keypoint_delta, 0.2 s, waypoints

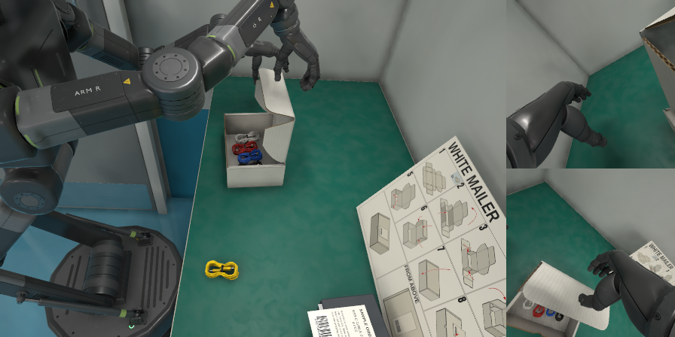R 114 461 771, -20 98 -1, 98 20 6, 51, tips 15 14 124, 21 80 125, 4 80 125, -13 81 122, -28 83 109. L 81 589 1009, 29 95 10, -91 31 -29, 92, tips 15 7 124, 21 -100 125, 4 -100 125, -13 -100 122, -28 -100 105. Base. Camera 1533, 3 71 70, 100 -4 0

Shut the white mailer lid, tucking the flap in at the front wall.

R499500500496498499504500500t500500500i500500500r500500500l500500500 L500500500504498501496500498i500501500m500499500r500500500l501500500 B500500500
